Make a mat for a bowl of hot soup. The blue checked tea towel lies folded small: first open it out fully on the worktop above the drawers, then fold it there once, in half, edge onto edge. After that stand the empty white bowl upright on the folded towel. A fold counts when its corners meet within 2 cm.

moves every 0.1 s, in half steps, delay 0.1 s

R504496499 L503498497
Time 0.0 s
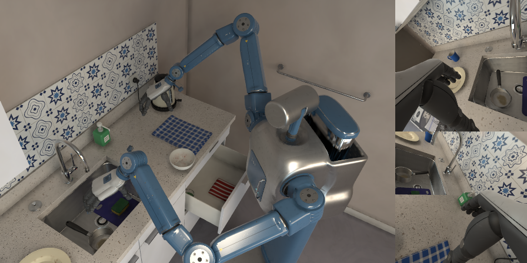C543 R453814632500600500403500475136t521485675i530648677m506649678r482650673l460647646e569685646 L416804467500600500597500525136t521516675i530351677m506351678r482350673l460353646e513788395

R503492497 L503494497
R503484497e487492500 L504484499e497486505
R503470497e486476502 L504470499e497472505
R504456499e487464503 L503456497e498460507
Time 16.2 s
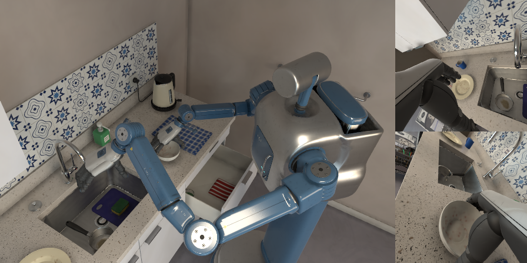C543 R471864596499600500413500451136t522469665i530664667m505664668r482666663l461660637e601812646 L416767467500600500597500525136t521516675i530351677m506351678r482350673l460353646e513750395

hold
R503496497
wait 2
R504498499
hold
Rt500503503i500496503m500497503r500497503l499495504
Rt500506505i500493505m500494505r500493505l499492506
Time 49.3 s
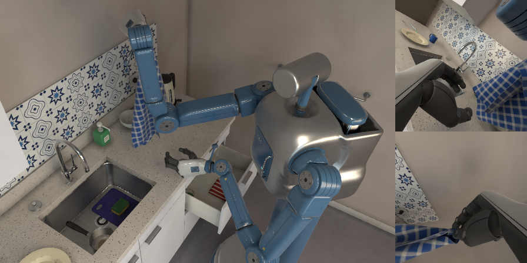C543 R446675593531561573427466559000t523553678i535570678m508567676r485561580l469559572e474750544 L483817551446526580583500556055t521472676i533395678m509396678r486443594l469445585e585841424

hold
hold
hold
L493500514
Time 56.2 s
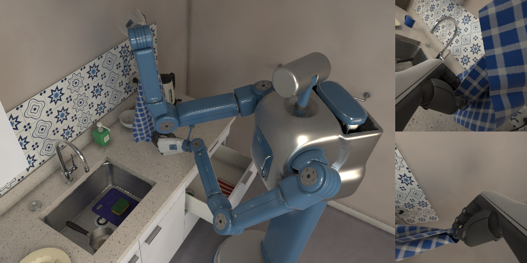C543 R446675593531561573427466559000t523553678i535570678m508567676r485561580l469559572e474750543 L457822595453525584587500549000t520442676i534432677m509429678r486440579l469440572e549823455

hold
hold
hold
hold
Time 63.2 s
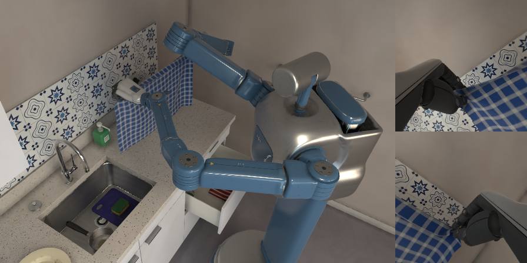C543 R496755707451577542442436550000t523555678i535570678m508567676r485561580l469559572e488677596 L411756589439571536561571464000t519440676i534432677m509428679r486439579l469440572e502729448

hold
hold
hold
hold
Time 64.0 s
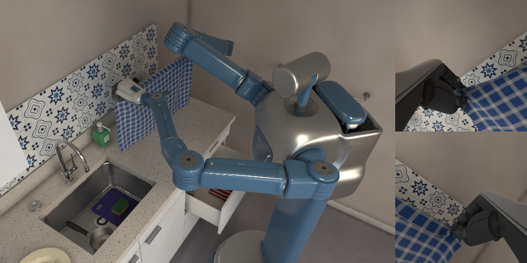C543 R496755707451577542442436550000t523555678i535570678m508567676r485561580l469559572e488677596 L411756589439571536561571464000t519440676i534432677m509428679r486439579l469440572e502729447

hold
hold
hold
hold
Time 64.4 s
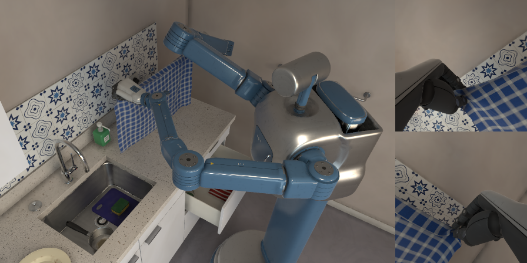C543 R496755707451577542442436550000t523555678i535570678m508567676r485561580l469559572e488677596 L411756589439571536561571464000t519440676i534432677m509428679r486439579l469440572e502729447

hold
hold
hold
hold
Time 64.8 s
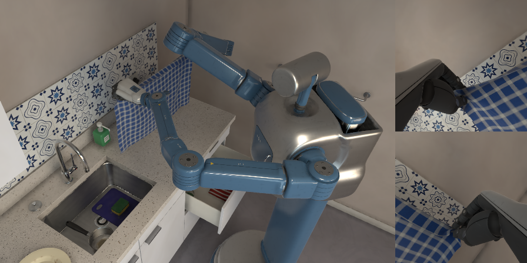C543 R496755707451577542442436550000t523555678i535570678m508567676r485561580l469559572e488677596 L411756589439571536561571464000t519440676i534432677m509428679r486439579l469440572e502729447

hold
hold
hold
hold
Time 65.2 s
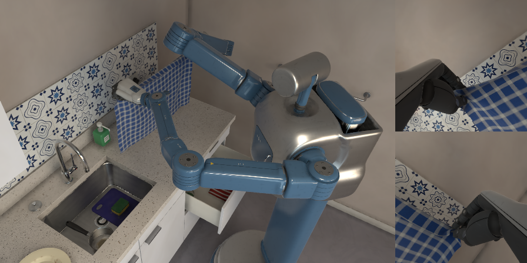C543 R496755707451577542442436550000t523555678i535570678m508567676r485561580l469559572e488677596 L411756589439571536561571464000t519440676i534432677m509428679r486439579l469440572e502729447

hold
hold
hold
hold
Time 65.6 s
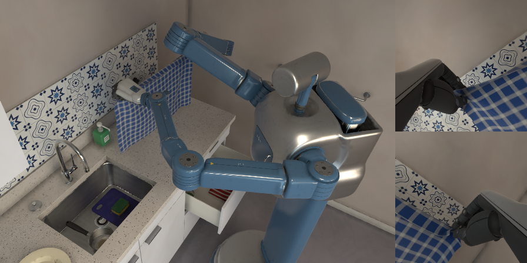C543 R496755707451577542442436550000t523555678i535570678m508567676r485561580l469559572e488677596 L411756589439571536561571464000t519440676i534432677m509428679r486439579l469440572e502729447

hold
hold
hold
Re488522495
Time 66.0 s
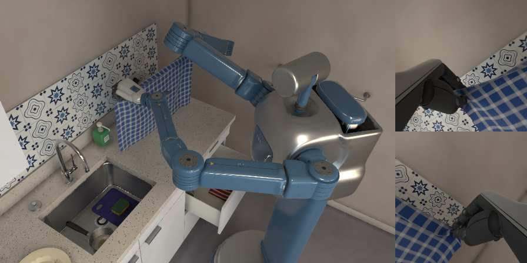C543 R496755707451577542442436550000t523555678i535570678m508567676r485561580l469559572e488677596 L411756589439571536561571464000t519440676i534432677m509428679r486439579l469440572e502729447

Re475546490
Re470560489
Re470564489
Re472566489
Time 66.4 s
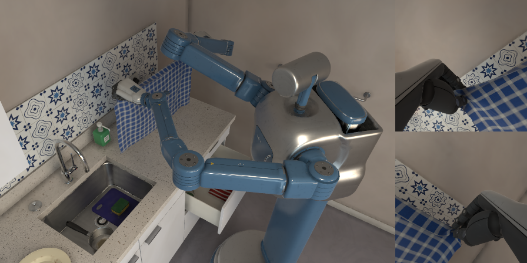C543 R496755707452577542442436550000t523555678i535570678m508567676r485561580l469559572e482688594 L411756589439571536561571464000t519440676i534432677m509428679r486439579l469440572e502729448

Re474564488
Re477566491
Re478566490
Re481566490
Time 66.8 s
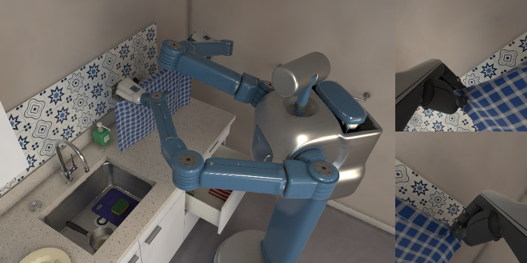C543 R496755707452577542442436550000t523555678i535570678m508567676r485561580l469559572e478701593 L411756589439571536561571464000t519440676i534432677m509428679r486439579l469440572e502729447

R504496499e482570492
Re484568490
Re488568495
Re492562497
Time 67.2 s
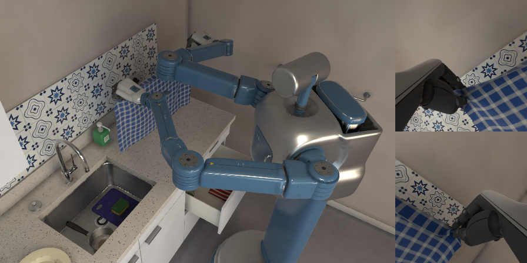C543 R496755707452577542441436550000t523555678i535570678m508567676r485561580l469559572e475715592 L411756589439571536561571464000t519440676i534432677m509428679r486439579l469440572e502729447

R504496499
hold
hold
hold
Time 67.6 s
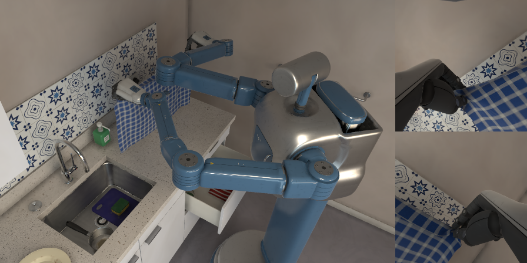C543 R496755707452577542442436550000t523555678i535570678m508567676r485561580l469559572e474719592 L411756589439571536561571464000t519440676i534432677m509428679r486439579l469440572e502729447

hold
hold
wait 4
R502498499 L502498499500506500500
R498502501 L494500500502512499500
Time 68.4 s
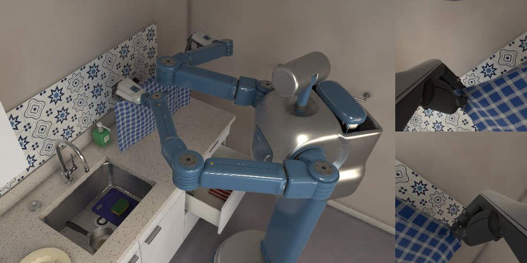C543 R496755707452577542442436550000t523555678i535570678m508567676r485561580l469559572e474719592 L411756589439571536560571463000t519440676i534432677m509428679r486439579l469440572e502729447

R493506504 L487504500503520497500
R488508505 L481508503503528497500
R487508506 L477510504504534499500
R487510506 L474508504504536499500
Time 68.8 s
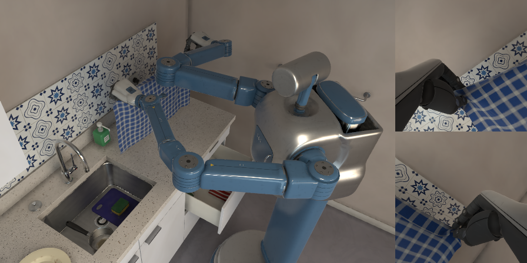C543 R494757708451577542442436550000t523555678i535570678m508567676r485561580l469559572e474720591 L408758591447571546555570455000t519440676i534432677m509428679r486439579l469440572e502729445

R487510506 L477508504506536498500
R490508506 L480504504506534498500
R494504505 L486502502504526499500
R497502503 L492498499503516500500
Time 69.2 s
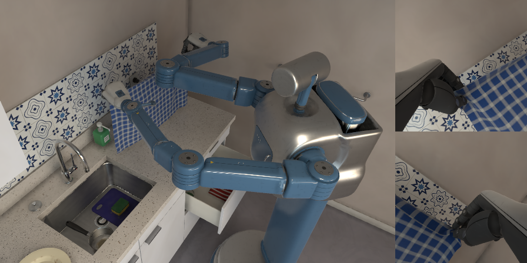C543 R490760710452577542442436550000t523555678i535570678m508567676r485561580l469559572e474721590 L403761594463571560543571443000t519440676i534432677m509428679r486439579l469440572e502726450

L499496496502508499500
R504496499
hold
hold
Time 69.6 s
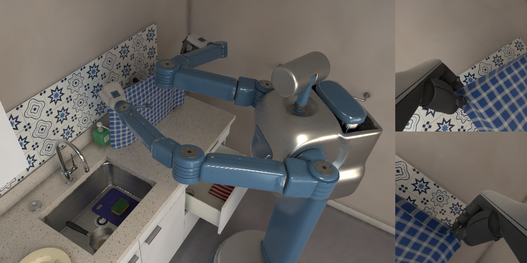C543 R489760710451577542442436550000t523555678i535570678m508567676r485561580l469559572e474721590 L403760594465571562541571442000t519440676i534433677m509428679r486439579l469440572e502724451

hold
Re498518494
Re495550491
Re496570493 Le503502516
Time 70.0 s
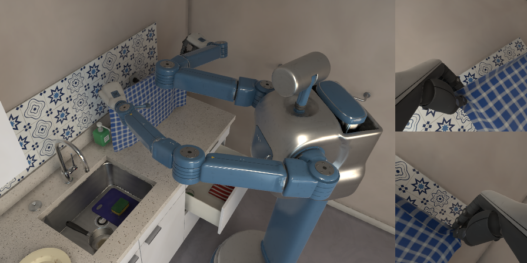C543 R489760710451577542442436550000t523555678i535570678m508567676r485561580l469559572e473726590 L402760594465571562541571443000t519440676i534433677m509428679r486439579l469440572e502725451

R504496499501500502500e498576491
Re502572496
Re503574495
Re506580495
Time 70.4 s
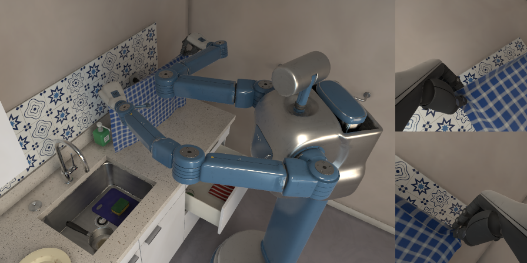C543 R489761711451577542442436550000t523555678i535570678m508567676r485561580l469559572e474740590 L402761594465571562541571443000t519440676i534433677m509428679r486439579l469440572e502725451

Re509576495
Re511574498
Re513574497
R504496499e516574497
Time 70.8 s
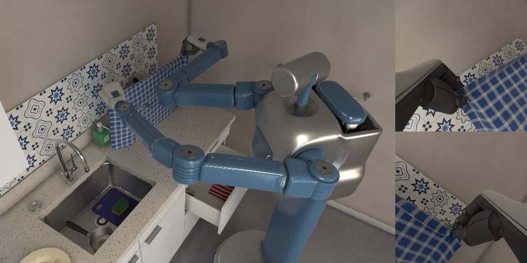C543 R489761710451577542442436550000t523555678i535570678m508567676r485561580l469559572e476755590 L402760594465571562541571443000t519440676i534433677m509428679r486439579l469440572e502725451

Re518570500
Re521572500
Re524570503
Re527568503
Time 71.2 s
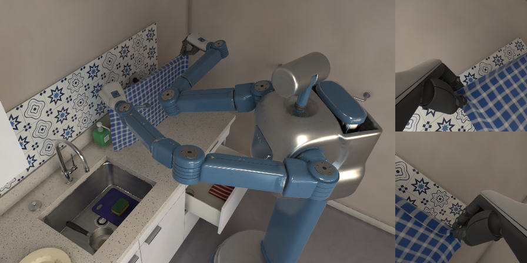C543 R489761710452577542442436550000t523555678i535570678m508567676r485561580l469559572e481769592 L402760594465571562541571443000t519440676i534433677m509428679r486439579l469440572e502725451

Re530568504
Re531566505
Re532564507
R504496499e536564508
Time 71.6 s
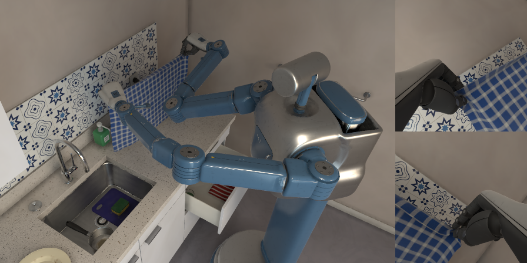C543 R490761711452577542442436550000t523555678i535570678m508567676r485561580l469559572e487782594 L402760594465571562541571443000t519440676i534433677m509428679r486439579l469440572e502725451

Re539562509
Re539560509
Re542558509
Re543556510
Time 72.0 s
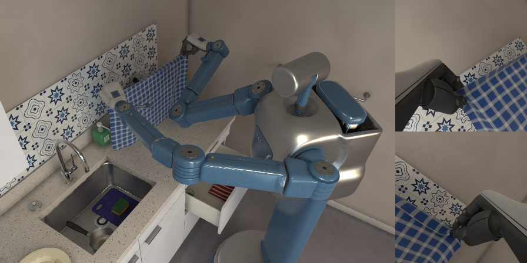C543 R490760711452577542442436550000t523555678i535570678m508567676r485561580l469559572e496794597 L402760594465571562541571443000t519440676i534433677m509428679r486439579l469440572e502725451

Re546554510
Re549554513
Re550552515
R503496497e550548515
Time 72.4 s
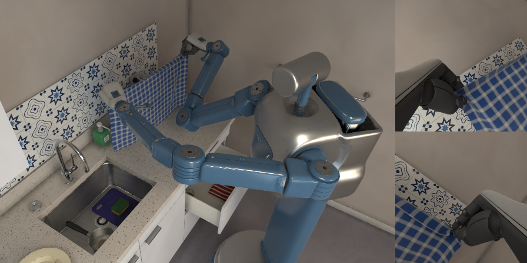C543 R490761711452577542442436550000t523555678i535570678m508567676r485561580l469559572e506805601 L402760594465571562541571443000t519440676i534433677m509428679r486439579l469440572e502725451

Re553546515
Re554544517
Re557542517
Re558538518
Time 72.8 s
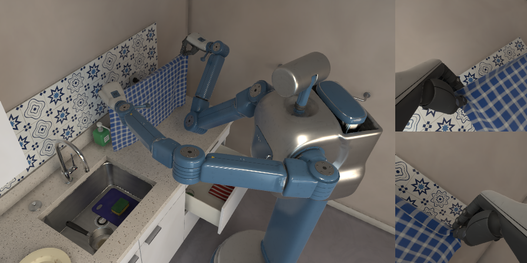C543 R489760710452577542442436550000t523555678i535570678m508567676r485561580l469559572e517814606 L402760593465571562541571442000t519440676i534433677m509428679r486439579l469440572e502725451

Re558536518
Re558534518
Re543524513
hold
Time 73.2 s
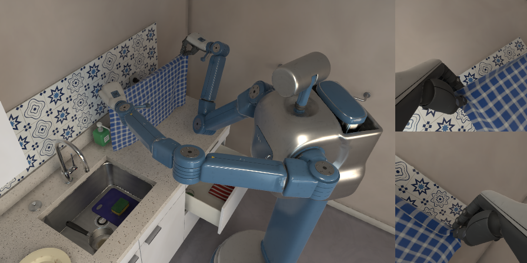C543 R490760711452577542442436550000t523555678i535570678m508567676r485561580l469559572e528820610 L402760594465571562541571442000t519440676i534433677m509428679r486439579l469440572e502725451

hold
hold
hold
R504498499
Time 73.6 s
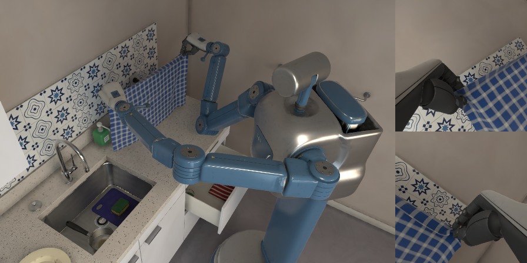C543 R489760710451577542442436550000t523555678i535570678m508567676r485561580l469559572e529820610 L402760593465571562541571442000t519440676i534433677m509428679r486439579l469440572e502725451

R506498500500496503500 L506500498500496503500
R504500502497490505500 L504504499500490503500
R504504505492482509500 L506510500498480501500
R502508506488476513500 L507512502498472501500
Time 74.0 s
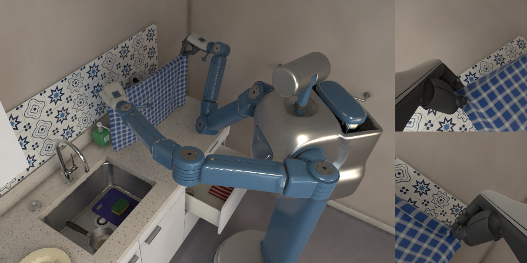C543 R489761711448576538441435548000t523555678i535570678m508567676r485561580l469559572e529819612 L402761593461570559544571445000t519440676i534432677m509428679r486439579l469440572e502728450

R502510509487472516500 L510514505497468503500
R501510510486470517500 L507516505495468504500e503550531
R502512509486470517500 L505516503497468505500e506544537
R504516507486472517500 L507518502498468504500
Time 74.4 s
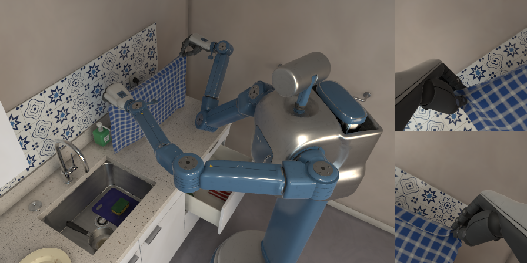C543 R488764712433572519439433542000t522555678i535570678m508567676r485561580l469559572e528815618 L402765594448571547554570454000t519440676i534432677m509428679r486439579l469440572e502739452

R510524502489474515500 L513526497498474504500
R516532494489478512500e522510510 L520534493498482501500
R528540486492484509500e544532499 L531542484498490501500
R540546479495490507500e560546487 L543546476
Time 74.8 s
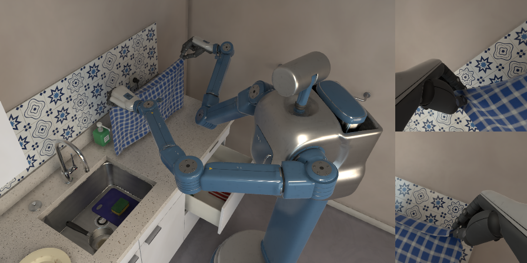C543 R489770711424565500439429537000t523555678i535570678m508567677r485561580l469559572e532817620 L404772593440571537560571463000t519440676i534432677m509428679r486439579l469440572e504747453

R549548471497494503500e565550478 L553548467
R555546466e555544471 L559546462
R558546466e563548466 L562546462
R556548467e565546465 L562548465
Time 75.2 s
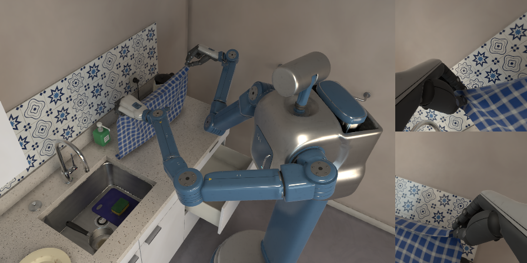C543 R501782704423564497440429536000t523555678i535570678m508567677r485561580l469559572e546828613 L416783585439570536560571464000t519440676i534432677m509428679r486439579l469440572e505756443

R555552471 L561552466
R552554471 L559556467e524574466
R549556471e556534457 L556558467e528580468
R548558469e567538455 L556560467e525564468
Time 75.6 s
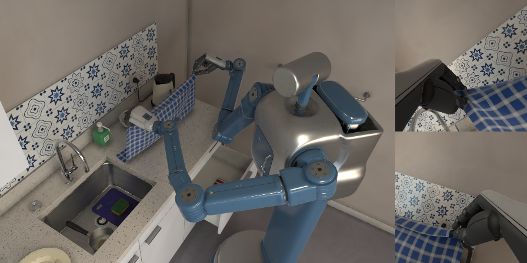C543 R510792699423564497440429536000t523555678i535570678m508567677r485561580l469559572e556835604 L427793579439570536560571464000t519440676i534432677m509428679r486439579l469440572e509770434

R552558471e551530456 L558558466e522548468
R552558471e529520457 L559558467e524544469
R549558471 L556558467e525544471
R546558471 L556560467e526544469
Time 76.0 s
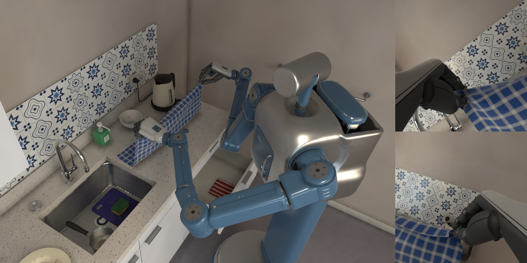C543 R521805693423564497440429536000t523555678i535570678m508567677r485561580l469559572e565841594 L439805571439570536560571464000t519440676i534432677m509428679r486439579l469440572e515781425

R547558472 L556560467e528544471
R549558471 L556558467e528542471
R549560471 L556560467e530540471
R549558471 L556560467e532540473
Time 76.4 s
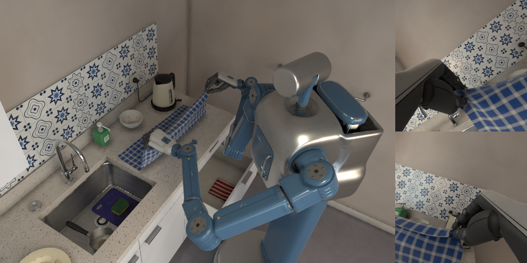C543 R531818686423564497440429536000t523555678i535570678m508567677r485561580l469559572e570844585 L450818565439570536560571464000t519440676i534432677m509428679r486439579l469440572e521790418

R549558471 L556560467e533540471
R549560471 L556560467e535540473
R549560471 L556558467e536538474
R550560472 L553560467e537536473
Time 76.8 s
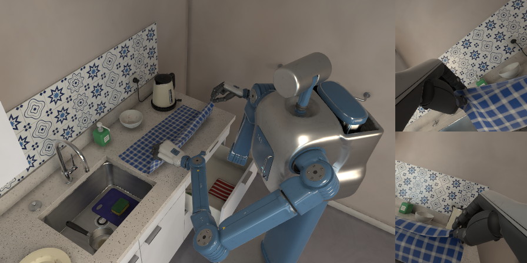C543 R541831680423564497440429536000t523555678i535570678m508567677r485561580l469559572e575846577 L462831558439570536560571464000t519440676i534432677m509428679r486439579l469440572e529799411

R550558472 L555558469e539534474
R549558471 L555560469e539534474
R549558471e544506465 L553558467e540532476
R547558472e530504474 L552556468e540530476
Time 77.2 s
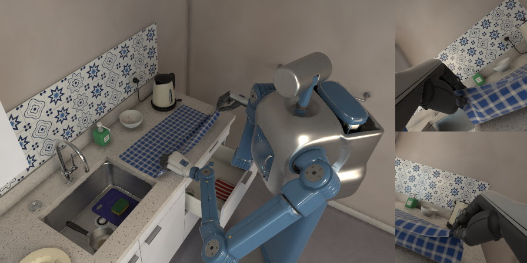C543 R551844674423564497440429536000t523555678i535570678m508567677r485561580l469559572e582847569 L473844551439570536560571464000t519440676i534432677m509428679r486439579l469440572e538806405

R544554475e502500487 L549550471e537526479
R539548477e492500494 L544550475e532524483
R534546478e500500494 L539546477e529520485
R533542480e497500497 L536542477e529518485
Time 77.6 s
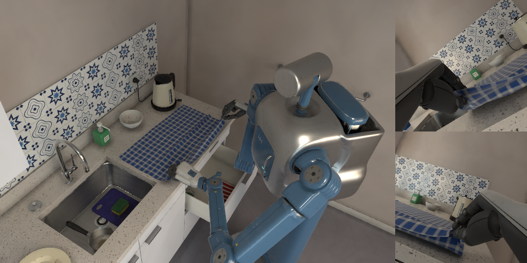C543 R560855669423563497440429536000t523555678i535570678m508567677r485561580l469559572e582847566 L483855545439570536560571464000t519440676i534432677m509428679r486439579l469440572e545812401

R532538483e497500500 L534538478e528516486
R528536484e494500505 L534536481e525516489
R524526488e495500504 L525528486
R516516491 L518518490
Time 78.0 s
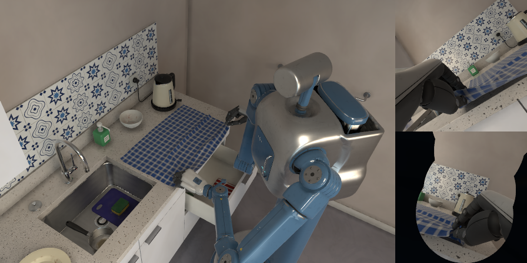C543 R566865665423563497440428536000t523555678i535570678m508567677r485561580l469559572e581847566 L490865541439570536560571464000t519440676i534432677m509428679r486439579l469440572e551815398

R507506496
R503502497
L502498499
hold
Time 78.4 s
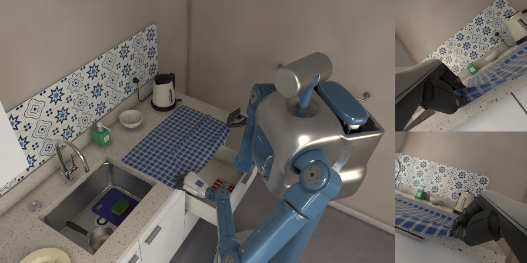C543 R567866665423564497439429536000t523555678i535570678m508567677r485561580l469559572e582847566 L491866540439571536560571463000t519440676i534432677m509428679r486439579l469440572e552815398

hold
hold
R502498499
R500498500
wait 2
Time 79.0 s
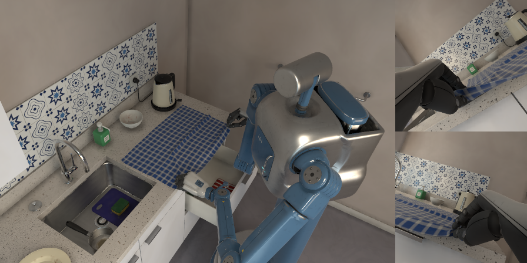C543 R567866665423564497439429536000t523555678i535570678m508567677r485561580l469559572e582847566 L491866540439571536560571463000t519440676i534432677m509428679r486439579l469440572e552815398

hold
R506498498 L506498495
R509500495 L510498494
R512500492 L513500494
R512500492 L515500493
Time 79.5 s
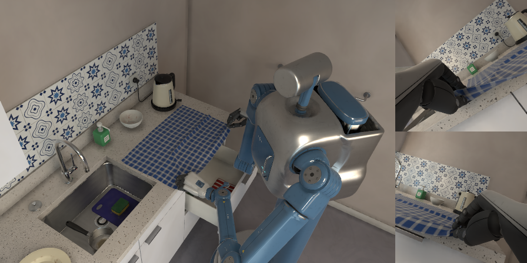C543 R568866664423564497439429536000t523555678i535570678m508567677r485561580l469559572e583847566 L492866539439571536560571463000t519440676i534432677m509428679r486439579l469440572e553816397

R512498495 L515500493
R510498496 L512500495
R507500496
L503498497
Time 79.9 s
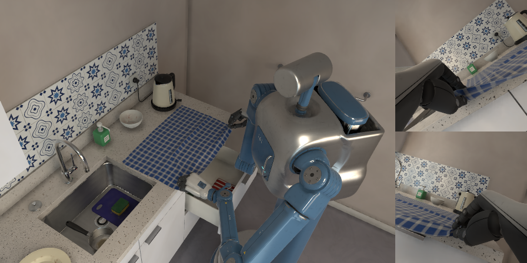C543 R570866664423564497439429536000t523555678i535570678m508567677r485561580l469559572e584847565 L494866539439571536560571463000t519440676i534432677m509428679r486439579l469440572e554816396

hold
R502496499
hold
hold
